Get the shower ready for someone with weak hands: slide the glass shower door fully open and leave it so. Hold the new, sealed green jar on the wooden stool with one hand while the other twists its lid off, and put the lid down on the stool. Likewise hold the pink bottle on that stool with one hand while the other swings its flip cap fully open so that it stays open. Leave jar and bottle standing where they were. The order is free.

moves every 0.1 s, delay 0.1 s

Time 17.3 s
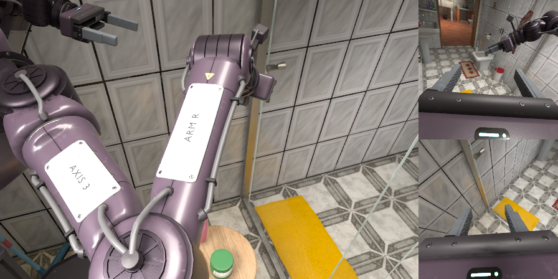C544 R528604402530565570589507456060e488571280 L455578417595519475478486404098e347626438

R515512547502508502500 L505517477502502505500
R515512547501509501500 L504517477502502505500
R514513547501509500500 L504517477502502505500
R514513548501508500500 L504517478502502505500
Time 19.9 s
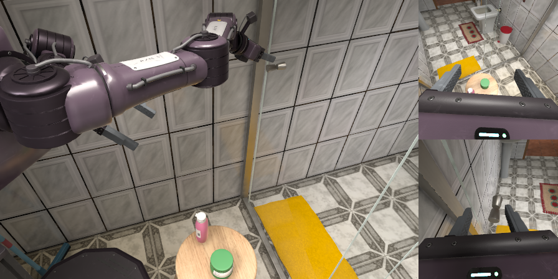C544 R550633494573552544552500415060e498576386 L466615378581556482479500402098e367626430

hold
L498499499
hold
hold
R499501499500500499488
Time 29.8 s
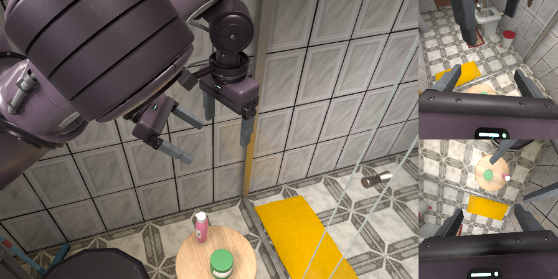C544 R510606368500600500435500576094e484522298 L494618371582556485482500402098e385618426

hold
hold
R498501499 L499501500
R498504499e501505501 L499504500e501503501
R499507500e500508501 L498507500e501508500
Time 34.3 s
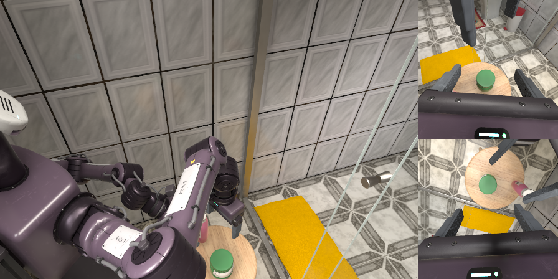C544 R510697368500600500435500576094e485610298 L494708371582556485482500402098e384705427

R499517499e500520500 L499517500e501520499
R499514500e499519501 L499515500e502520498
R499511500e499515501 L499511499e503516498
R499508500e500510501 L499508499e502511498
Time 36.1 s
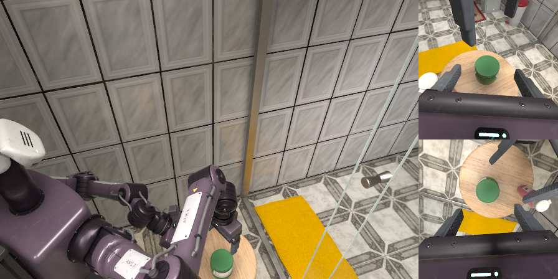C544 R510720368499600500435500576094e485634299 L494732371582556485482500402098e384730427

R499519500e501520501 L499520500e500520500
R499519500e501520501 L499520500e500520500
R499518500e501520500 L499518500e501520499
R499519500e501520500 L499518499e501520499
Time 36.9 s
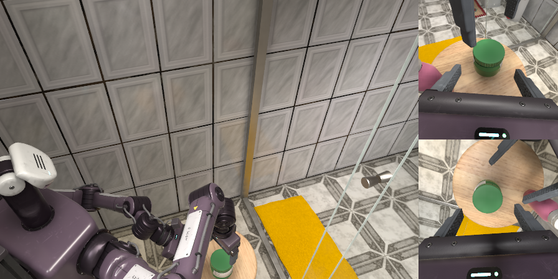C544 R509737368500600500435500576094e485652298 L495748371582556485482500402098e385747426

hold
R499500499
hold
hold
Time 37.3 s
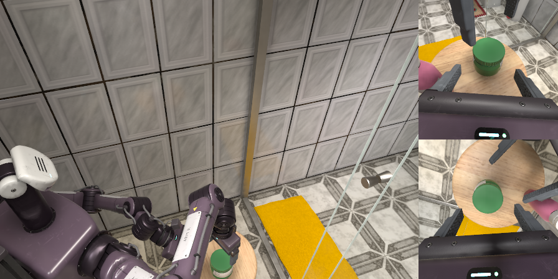C544 R510737368500600500435500576094e484653298 L494749371582556485482500402098e385749426

R499501500 L501501499500500499500
R499503500 L504504499499500497500
R500508500 L508510498498500494500
R500514501 L513516497498500490500
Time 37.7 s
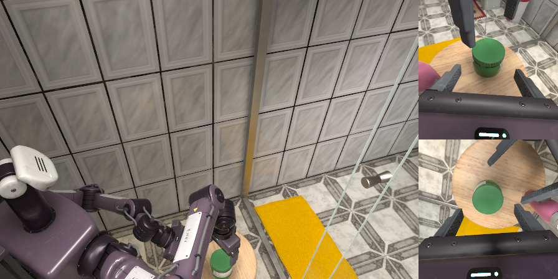C544 R510738368500600500435500576094e485653299 L496750370583553485482500402098e384748427

R500517501 L518519497498500488500
R500518500 L520520497498500487500
R500518500501500499500 L521518497498500489500
R500516500 L521515497498500492500
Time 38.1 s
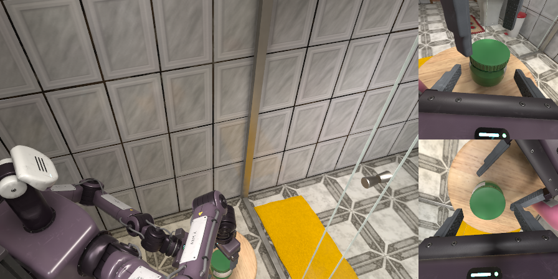C544 R510746368500600500435500576094e488656299 L504759369591538483482500402098e382745433

R499514500 L518510496499500495500
R499512499 L515507496500500498460e509501488
R499510500 L510504497500500499460e506502490
R499507500 L505501498500500500460
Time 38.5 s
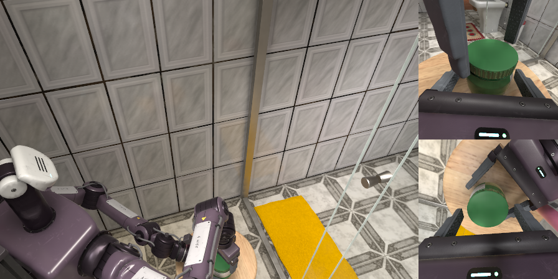C544 R510753368500600500435500576094e490658300 L512763368593533483482500402098e386745429

R499504500 L502500499500500500500
hold
L499499500500500500460
R500499500500500500460 L499499500500500500490
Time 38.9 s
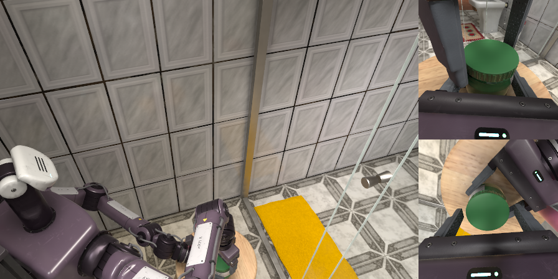C544 R510755368500600500435500576094e492659300 L513764367593533483482500402079e387745427

R500499500500500500460 L499499500500500500490
R499499499500500500460 L499499500500500500490
R499500499500500500460
R499500500500500500460
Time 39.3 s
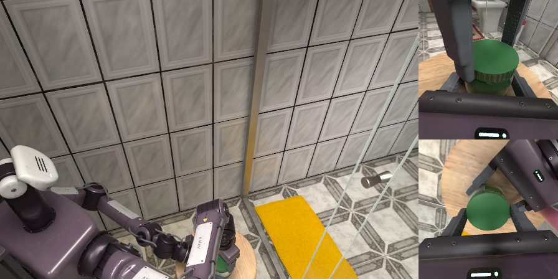C544 R510755368500600500435500576075e492659300 L513764367593533483482500402078e387745427

R499500500500500500490
R499500500500500500490
R499500500500500500490
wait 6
L500499500
hold
hold
R499500500500492500500
R499500500500482500500
R499500499500470500500e497493504
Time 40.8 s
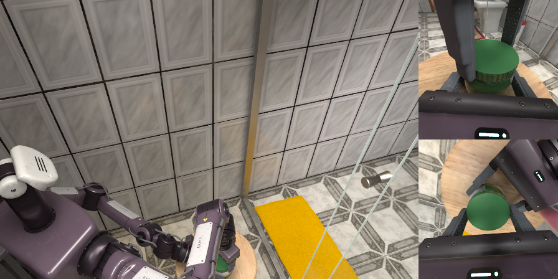C544 R510755368500600500433500574075e492659300 L513764368593533485484500401078e387745427

R498500498500457499500
R498500499499446499500
R499500499499440499500
R499500499500441500500e494488507
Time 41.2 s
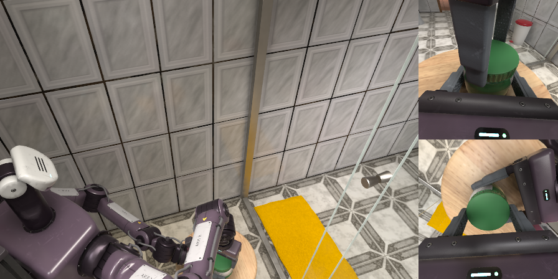C544 R510754368500600500406500533075e490656301 L513764368594533488487500401078e388745426

R499500500500446500500
R499500500500447499500
R499500500500447499500
R499500500500448499500e502501501
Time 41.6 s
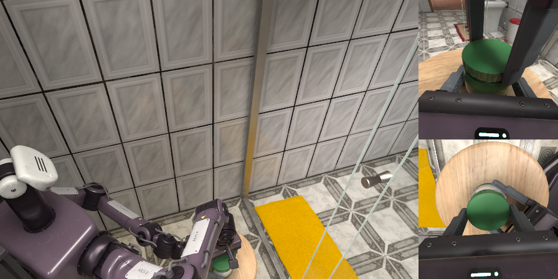C544 R510754368499600500413500450075e487651304 L513764367593533483482500402078e387745427

R499501500500448499500
R499501500500447500500
R499501500500447499500e502503499
R499501500501448499500
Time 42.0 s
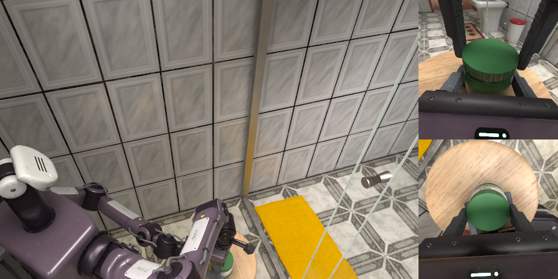C544 R510754368499600500475499403075e487650305 L513764368593533483482500402078e387745427

R499501500501448500500e503503499
R499501500500447500500e504504499
R499501500500447499500
R499501500501447500500e501501500
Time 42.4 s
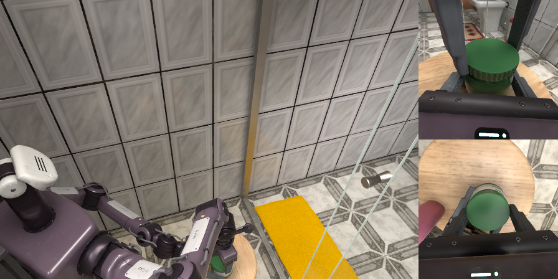C544 R510754368499600499552500415075e488651304 L513764368593533483482500402078e387745427

R499502500501447500500e503504499
R499502500501448500500
R499502500500448500500e502501501
R499502500500447500500e504505499
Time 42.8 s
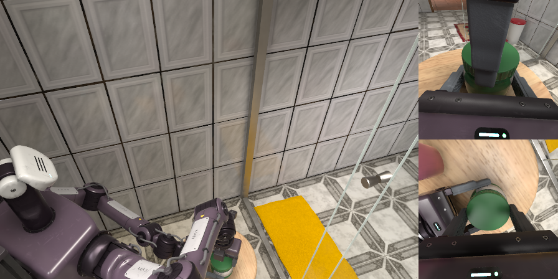C544 R510754368500600499598500478075e487650305 L513764368593533483482500402078e387745427

R499502500501447500500
R499502500500447500500e502501501
R499502500500449500500e504504500
R499502500500459500500
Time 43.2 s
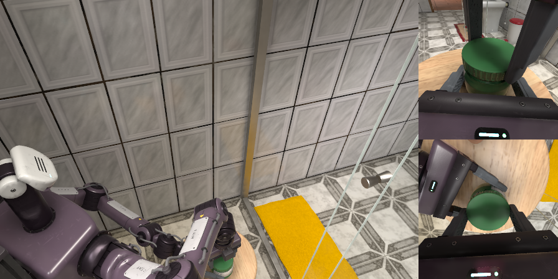C544 R510754368500600499583500555075e487650305 L513764368593533483482500402078e387745427

R499502500500471500500
R499500500500484500500
R498497500
R498494500500499500500
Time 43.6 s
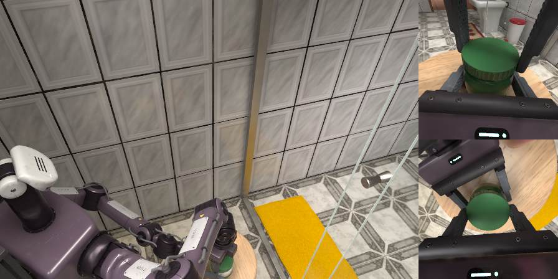C544 R510754368500600500550500587075e486650305 L513764368593533483482500402078e387745427

R499492500
hold
hold
hold
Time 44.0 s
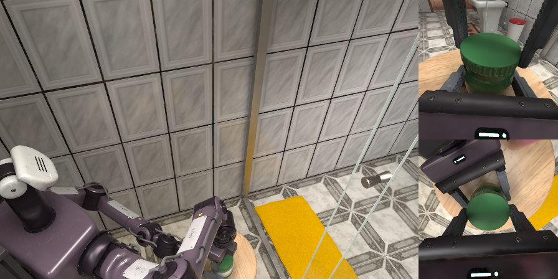C544 R510752368500600500549500587075e485649304 L513764367593533483482500402078e387745427

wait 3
R500499501
hold
R499499500
hold
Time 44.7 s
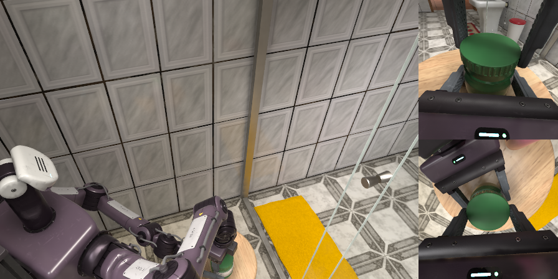C544 R510752368500600499549501587075e485649305 L513764368593533483482500402078e387745427

hold
R500497500e503504498
R500495501500501500500e505507496
R502493504500503500500e508509498
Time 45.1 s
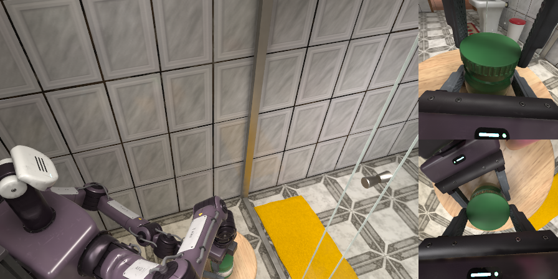C544 R510751368500600500549500587075e486650304 L513764367593533483482500402078e387745427

R504492509500506500500e510507504
R508493515500511500500
R511495520500515500500
R513497523500517500500
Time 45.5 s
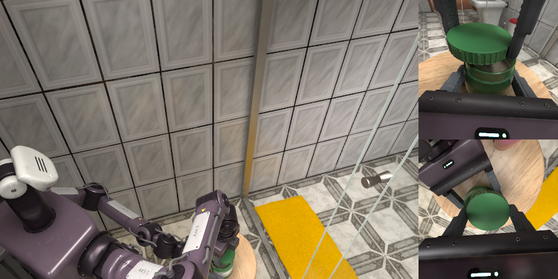C544 R513749372500600500558500582075e489652306 L513764367593533483482500402078e387745427

R514499525500518500500
R514501524501519499500
R512503522501518499500
R510507518501518500500
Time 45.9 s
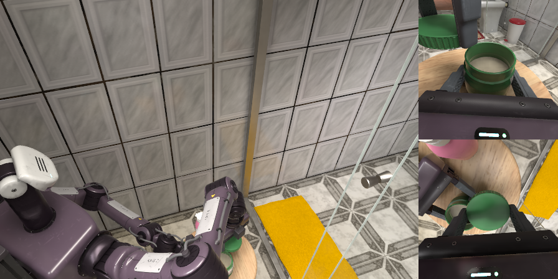C544 R519749383500600499578501563075e496653316 L513764367593533483482500402078e387745427

R508514514500518500500
R505521510500518499500
R502525505501518499500
R501524502501516500500
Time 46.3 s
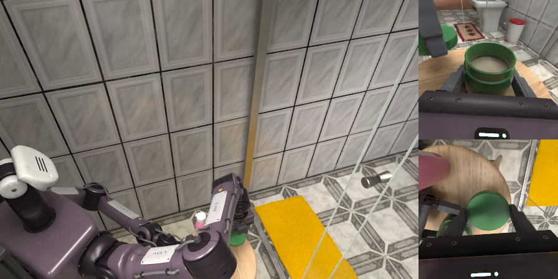C544 R523755390500600499592501538075e501656324 L513764367593533483482500402078e387745427

R500522502500512500500 L500499500500500499519
R500519502500508500500
R500515501501504500523 L499499500
R499510499
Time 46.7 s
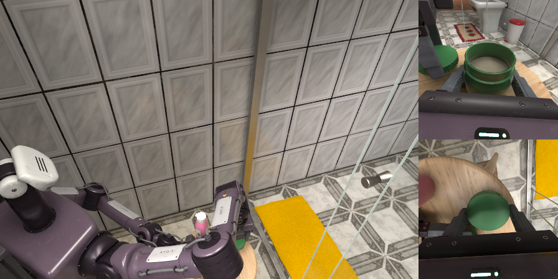C544 R523765391499600499598501520075e505662327 L514764367593532483482500402078e387745427

R499506499500500499500
hold
R500500500
hold
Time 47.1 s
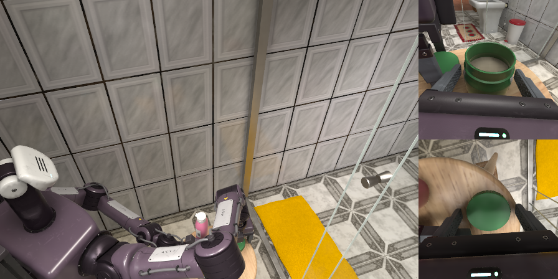C544 R523769391500600500598500519098e506663327 L513764368593532483482500402097e387745427

R499499500
hold
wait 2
R500496501 L497497500
R499492502 L493494501
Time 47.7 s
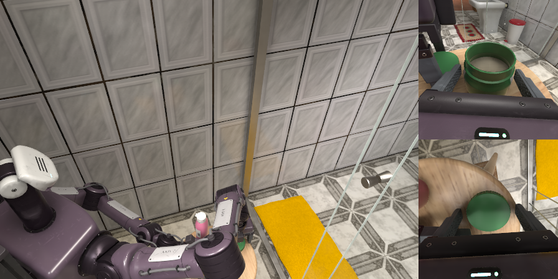C544 R523769391500600500598500519098e506663327 L513764367593532483482500402097e387745427

R499486504 L486490503
R498481505501499501500 L480486503
R497478503502496504500 L476482504
R496479500504493508480 L474479504500500501500
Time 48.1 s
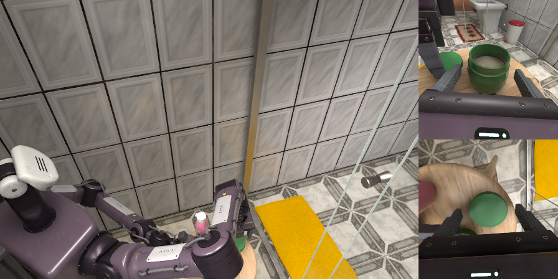C544 R523762393499600501598501520098e504661327 L506759369593532483482500402097e384745431

R494482498507489512500 L473477505500500502500
R493485496509486514500 L473475504501500503460
R492486496510484515500 L473473503501500503460
R491486497512484516500 L473472503501500504460e492506499
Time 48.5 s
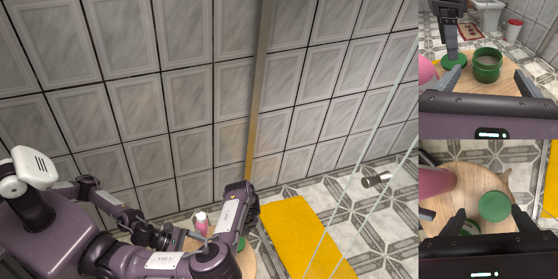C544 R520755392479597510591516539078e503662320 L495749370592535483482500402097e377745437

R491486499513484517500 L473472503501500505500
R491486500514484516500 L474473504501500505500
R490487501516485515500 L478477510501500505460
R488487501517486515500 L483482516501500505460
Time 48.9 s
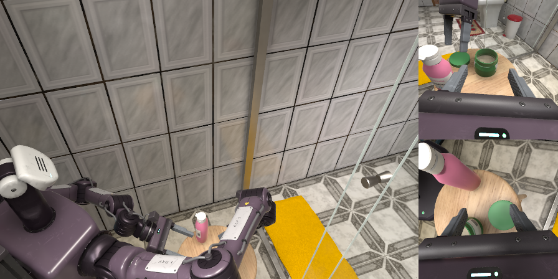C544 R517749392452585520573526564078e504664318 L483737372589542484482500402067e375748436

R487489501518487514500 L490490524501499505460
R486490501519487513500 L497497531501499505460e503501496
R485490501520488513500 L501501536501500505460e501498502
R485491501520490513500 L502503538501500505465e499494508
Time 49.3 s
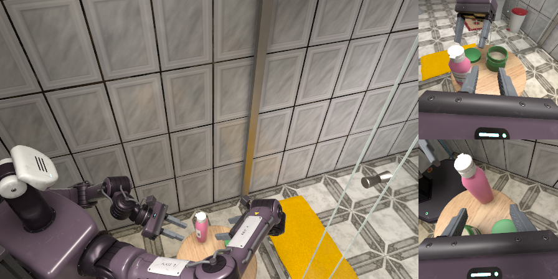C544 R511744392430565530552518583078e505668316 L479733384586548485483500402027e376751432

R487492502518492512500 L502503535501500505500
R489493501516493510500e503508498 L502502530500500504500e497488515
R491494500512495507500e501504497 L501502521e495488516
R494495499507497504500 L500501513501499501500e496490513
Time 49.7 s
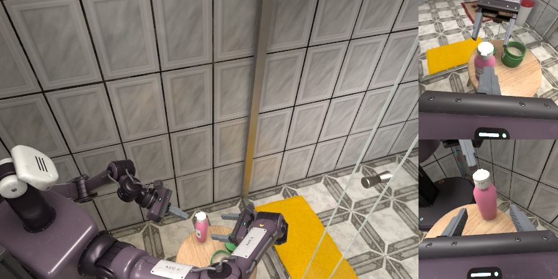C544 R506741393417543535540503592078e507673314 L480735399583554485483499402000e374747437

R497498499503499502500 Le499494507
L500499501
R499499500
L499499500
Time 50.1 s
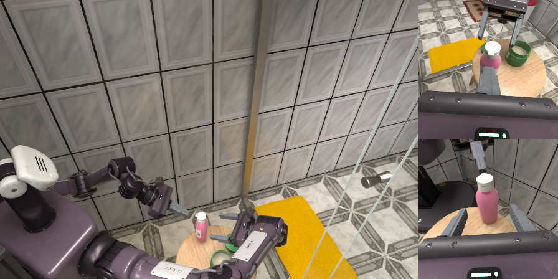C544 R505741393415539535538500593078e507674313 L481735401583554486483500401000e373745441

R498499500
R496501501
R492503502 L500500499
R486507505 L501500499
R481510507e501508496 L502500499
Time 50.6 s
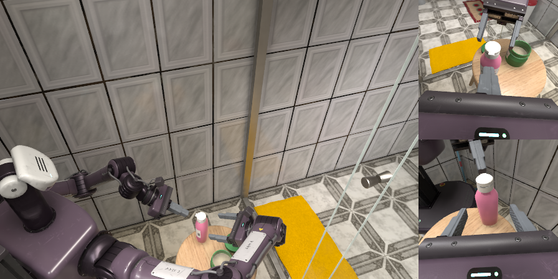C544 R504742394415539535538500592078e507675313 L481735401583554486483500401000e373745441

R478511508 L503500498
R477510509 L503500498
R480509508 L503501499
R485505506500500500471 L503501498
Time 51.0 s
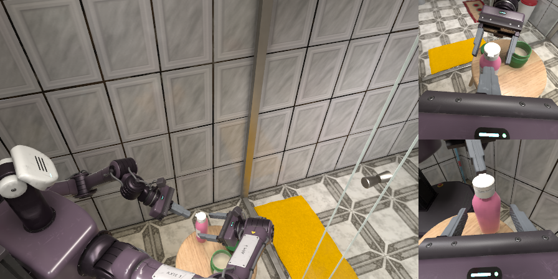C544 R495747397415539535538501593078e508680311 L482736400583554486483500401000e374744440

R490503503 L502501498
R494501501 L502500499
L503500499
L503500498
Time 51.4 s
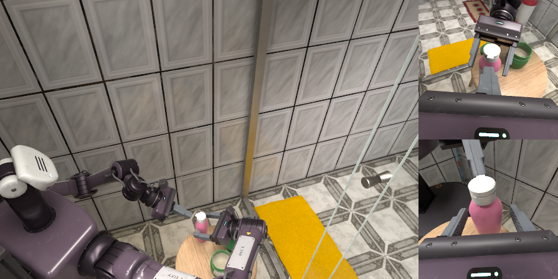C544 R490749399415539535538501593075e508682310 L484736400583554486483500401000e374744440

L502501499
hold
hold
R499500499500500500496 L499499499
